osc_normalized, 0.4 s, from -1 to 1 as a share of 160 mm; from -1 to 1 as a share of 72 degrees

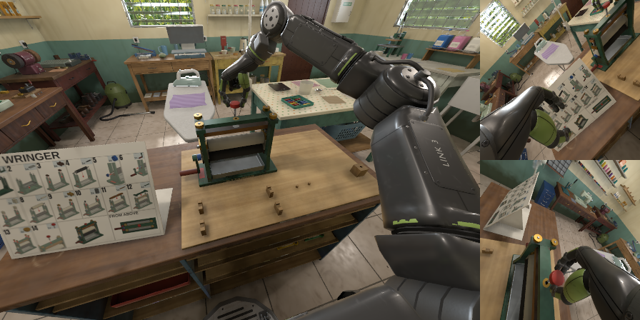R 598 -145 318, 2 -1 -100, 52 86 0, 28, tips 15 25 125, 24 68 125, 6 68 125, -10 42 58, -21 41 53. L 353 332 339, 0 0 -100, -97 26 0, 40, tips 14 -20 124, 24 -74 126, 7 -75 125, -10 -40 66, -22 -40 59. Base. Head -16 42. Camera 103 -21 527, 71 -20 -67, -27 -96 0

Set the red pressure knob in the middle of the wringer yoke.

[0.002, -0.002, -0.077, -0.015, 0.013, 0.000, 0.74, 0.000, 0.000, 0.000, 0.000, 0.000, 0.000, 0.000, 0.000, 0.000, 0.000, 0.000, 0.000, 0.000, 0.000, 0.000, 0.000, 0.000, 0.000, 0.000, 0.000, 0.000, 0.17, 0.000, 0.000, 0.000, 0.000, 0.000, 0.000, 0.000, 0.000, 0.000, 0.000, 0.000, 0.000, 0.000, 0.000, 0.000, 0.000, 0.000, 0.000, 0.000, 0.000]
